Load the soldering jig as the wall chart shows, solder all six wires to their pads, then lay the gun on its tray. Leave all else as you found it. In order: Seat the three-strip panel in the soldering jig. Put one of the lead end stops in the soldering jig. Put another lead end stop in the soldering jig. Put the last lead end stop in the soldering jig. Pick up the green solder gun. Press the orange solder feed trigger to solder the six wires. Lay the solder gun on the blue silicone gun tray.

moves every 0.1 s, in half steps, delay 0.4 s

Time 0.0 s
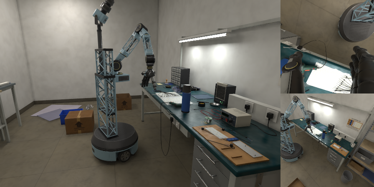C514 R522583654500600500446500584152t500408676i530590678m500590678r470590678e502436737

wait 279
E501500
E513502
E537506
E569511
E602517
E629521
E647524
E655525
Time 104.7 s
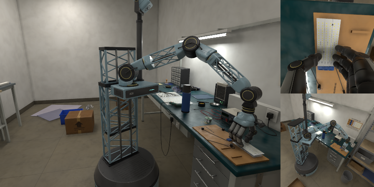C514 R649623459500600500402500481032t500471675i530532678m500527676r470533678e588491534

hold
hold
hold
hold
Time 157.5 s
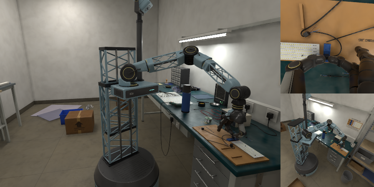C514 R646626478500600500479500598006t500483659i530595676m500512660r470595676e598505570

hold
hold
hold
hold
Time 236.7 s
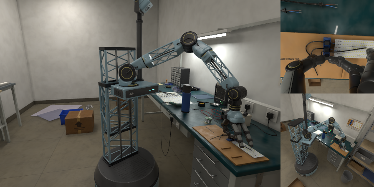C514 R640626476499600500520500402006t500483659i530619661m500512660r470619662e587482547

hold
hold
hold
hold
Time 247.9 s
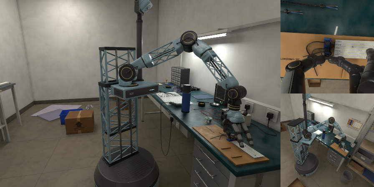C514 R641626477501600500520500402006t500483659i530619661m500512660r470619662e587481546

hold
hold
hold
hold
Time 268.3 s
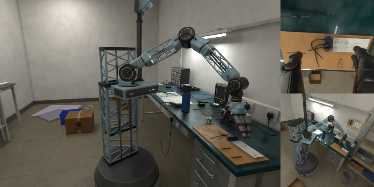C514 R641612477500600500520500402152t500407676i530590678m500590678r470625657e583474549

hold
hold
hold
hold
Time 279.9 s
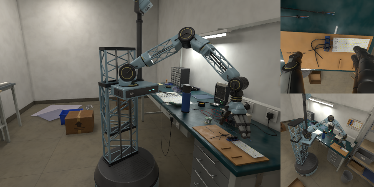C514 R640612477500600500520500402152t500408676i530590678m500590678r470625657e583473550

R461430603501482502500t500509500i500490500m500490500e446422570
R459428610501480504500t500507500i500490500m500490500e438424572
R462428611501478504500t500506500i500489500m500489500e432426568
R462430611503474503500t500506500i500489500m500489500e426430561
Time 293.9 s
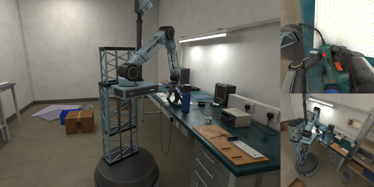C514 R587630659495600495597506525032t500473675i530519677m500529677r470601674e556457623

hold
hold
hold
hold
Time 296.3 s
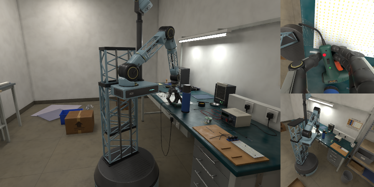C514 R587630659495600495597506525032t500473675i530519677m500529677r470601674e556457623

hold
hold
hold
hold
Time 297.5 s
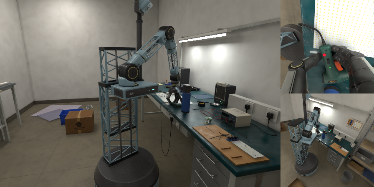C514 R587630659495600495597506525032t500473675i530519677m500529677r470601674e556457623

hold
hold
hold
hold
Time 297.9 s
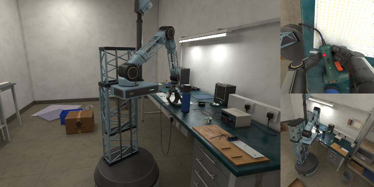C514 R587630659495600495597506525032t500473675i530519677m500529677r470601674e556457623

hold
hold
hold
hold
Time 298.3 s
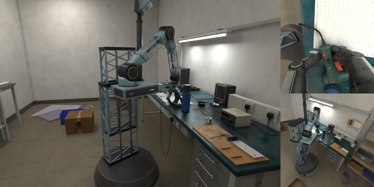C514 R587630659495600495597506525032t500473675i530519677m500529677r470601674e556457623

hold
hold
hold
hold
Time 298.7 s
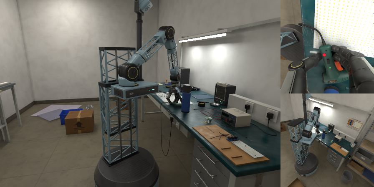C514 R587630659495600495597506525032t500473675i530519677m500529677r470601674e556457623

hold
hold
hold
hold
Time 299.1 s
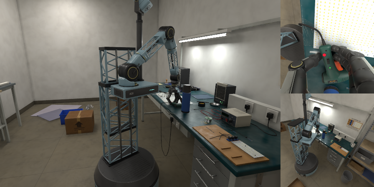C514 R587630659495600495597506525032t500473675i530519677m500529677r470601674e556457623

hold
hold
hold
hold
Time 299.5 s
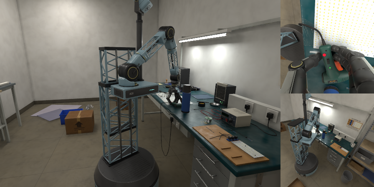C514 R587630659495600495597506525032t500473675i530519677m500529677r470601674e556457623

hold
hold
hold
hold
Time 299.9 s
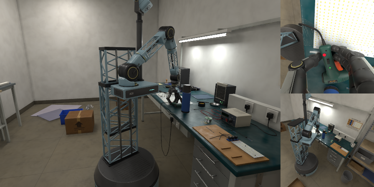C514 R587630659495600495597506525032t500473675i530519677m500529677r470601674e556457623

hold
hold
hold
hold
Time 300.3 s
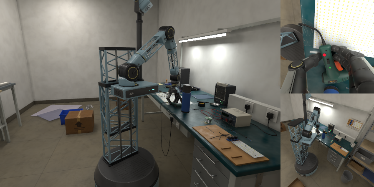C514 R587630659495600495597506525032t500473675i530519677m500529677r470601674e556457623

hold
hold
hold
hold
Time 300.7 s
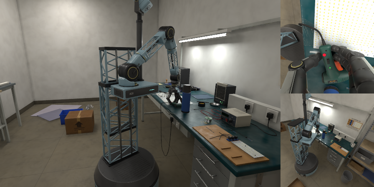C514 R587630659495600495597506525032t500473675i530519677m500529677r470601674e556457623

hold
hold
hold
hold
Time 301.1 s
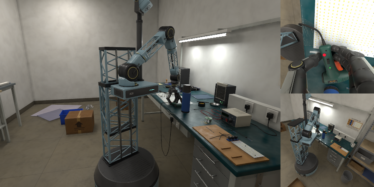C514 R587630659495600495597506525032t500473675i530519677m500529677r470601674e556457623

hold
hold
hold
hold
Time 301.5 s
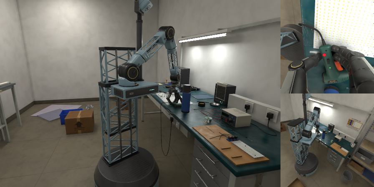C514 R587630659495600495597506525032t500473675i530519677m500529677r470601674e556457623

hold
hold
hold
hold
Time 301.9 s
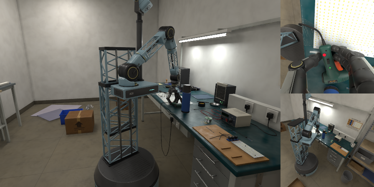C514 R587630659495600495597506525032t500473675i530519677m500529677r470601674e556457623

hold
hold
hold
hold
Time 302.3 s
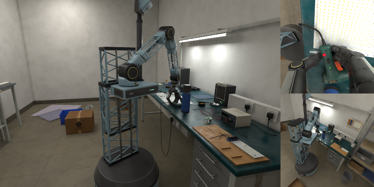C514 R587630659495600495597506525032t500473675i530519677m500529677r470601674e556457623

hold
hold
hold
hold
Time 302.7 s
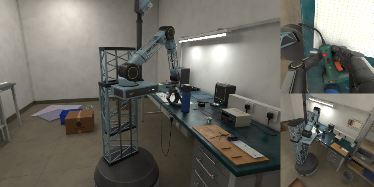C514 R587630659495600495597506525032t500473675i530519677m500529677r470601674e556457623

hold
hold
hold
hold
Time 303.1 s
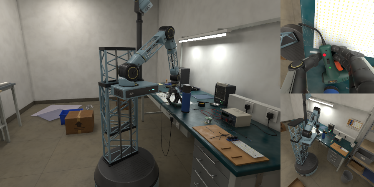C514 R587630659495600495597506525032t500473675i530519677m500529677r470601674e556457623

hold
hold
hold
hold
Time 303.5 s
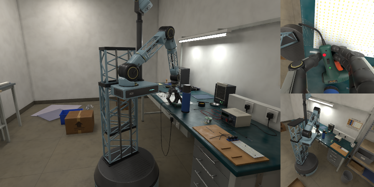C514 R587630659495600495597506525032t500473675i530519677m500529677r470601674e556457623

hold
Rt500525490i500481493m500479493r500499500
hold
hold
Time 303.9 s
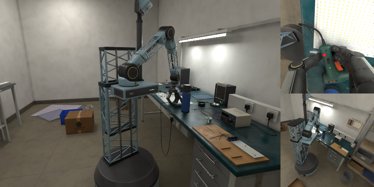C514 R587630659495600495597506525032t500473675i530519677m500529677r470601674e556457623

Rr500497501
hold
hold
Rr500497501
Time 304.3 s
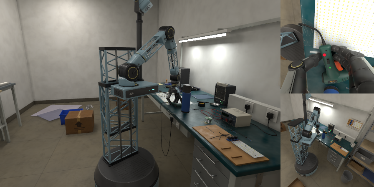C514 R587630659495600495597506525032t500473675i530519677m500529677r470599674e556457623

hold
hold
hold
hold
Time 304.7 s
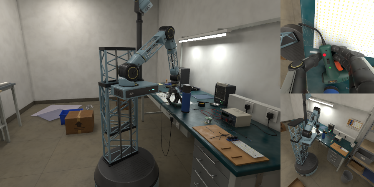C514 R587630659495600495597506525032t500473675i530519677m500529677r470596676e557457623

hold
hold
hold
hold
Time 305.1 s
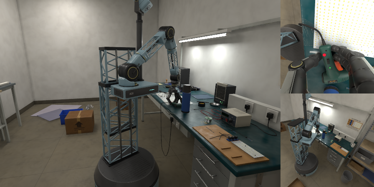C514 R587630659495600495597506525032t500473675i530519677m500529677r470594676e557457623

hold
hold
hold
hold
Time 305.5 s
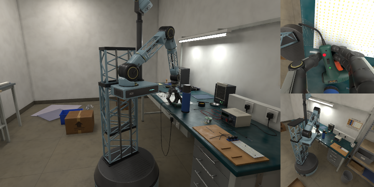C514 R587630659495600495597506525032t500473675i530519677m500529677r470594676e557457623

hold
R498482499
R494460500
R490432501
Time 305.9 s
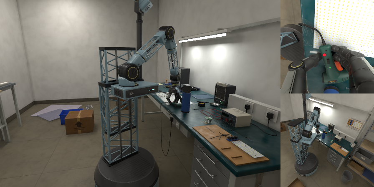C514 R587630659495600495597506525032t500473675i530519677m500529677r470594676e557457623

R487408500500498500500
R485384498500490500500
R479370494500480500500
R477364486498472501500
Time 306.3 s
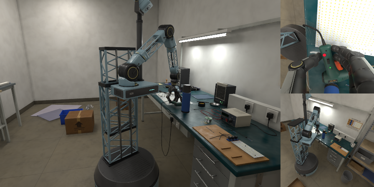C514 R585622659495600495597506525032t500473675i530519677m500529677r470594676e553452620

R477362480498464501500
R478364469498458501500
R481368456498456501500
R484376438498452501500
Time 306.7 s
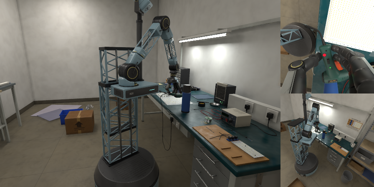C514 R581592657496600494591506540032t500473675i530519677m500529677r470594676e539435607

R490384424498450501500
R496398409499450502500
R504412399499448502500
R512430392498450501500
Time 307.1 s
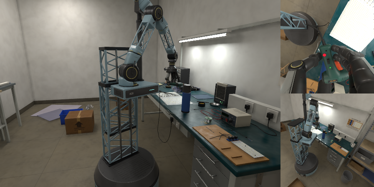C514 R577568649499600493576505565032t500473675i530519677m500529677r470594676e521421590

R515444389498452501500
R521456386498452501500
R525466380498452501500
R530474375498454499500
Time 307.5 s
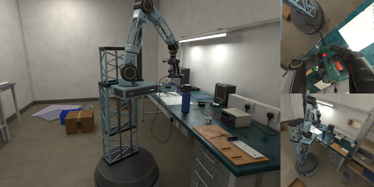C514 R578549628501600493547505588032t500473675i530519677m500529677r470594676e501414577

R534482373498456499500
R538488372498456499500
R543494369498458499500
R544498366493462498500
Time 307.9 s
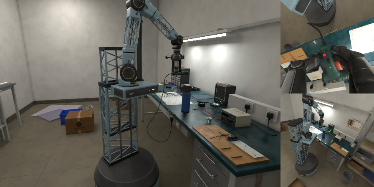C514 R583542603503600494513506599032t500473675i530519677m500529678r470594676e489412572

R547504368483468499500
R550508371470474498500
R553512376458486498500
R551516381449496496500
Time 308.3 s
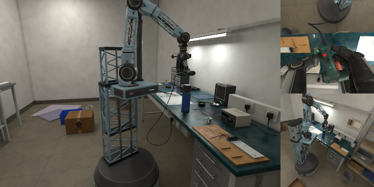C514 R591540575505600494482507598032t500473675i530519677m500529677r470594676e489412569

R550518392446500493500e570514504
R550518400446502493500e576518511
R549520404443502492500
R551524404441502492500
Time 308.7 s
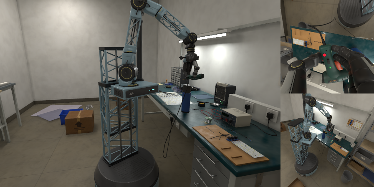C514 R601543548507595469470532590032t500473675i530519677m500529678r470594676e500413566

R549526411441500492500
R550526414443500492500
R549526417448500492500
R547528419452500493500
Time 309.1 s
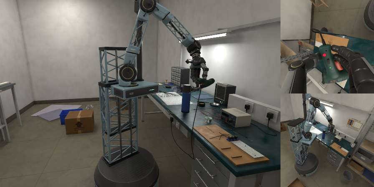C514 R612547523509572431473568568032t500473675i530519677m500529678r470594676e518418568

R546528422454500493500e613572509
R546530424457500494500e611578503
R548534423461500495500e606584500
R549534425463498494500
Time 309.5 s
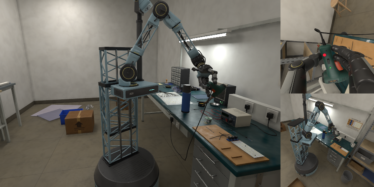C514 R621552506510546412475587543032t500473675i530519677m500529678r470594676e542430571

R552540422465498494500
R555546419469498494500
R550548429480498495500
R539542447491498498500
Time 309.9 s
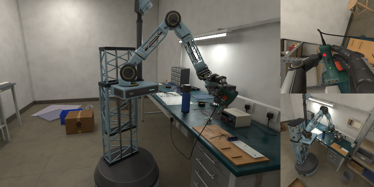C514 R631558489510519402478596517032t500473675i530519678m500529677r470594676e564447571

R527536465
R518538476
R514536483499498498500
R511530486
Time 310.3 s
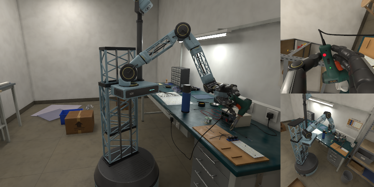C514 R641567474510504401479598502032t500473675i530519678m500529677r470594676e579465568

R508520491
R503510497
hold
hold
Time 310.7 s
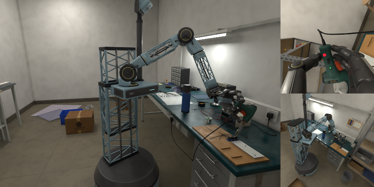C514 R644575469511504401480598501032t500473675i530519678m500529677r470594676e584472565

hold
hold
hold
hold
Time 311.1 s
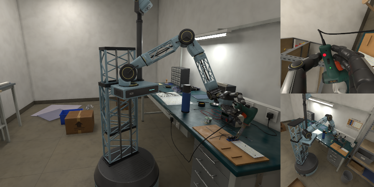C514 R645576469511504401480598501032t500473675i530519678m500529677r470594676e585473565

hold
hold
hold
hold
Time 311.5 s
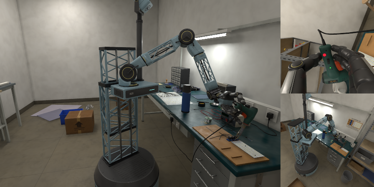C514 R645576469511504401480598502032t500473675i530519678m500529677r470594676e585473565

hold
hold
hold
hold
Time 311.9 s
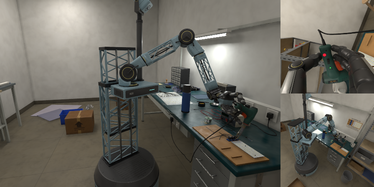C514 R645576469511504401480598502032t500473675i530519678m500529677r470594676e585473565

hold
hold
hold
hold
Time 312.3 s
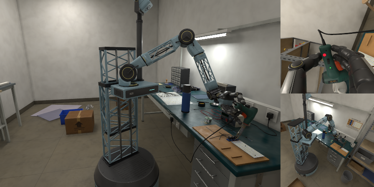C514 R645576469511504401480598502032t500473675i530519678m500529677r470594676e585473565

hold
hold
hold
hold
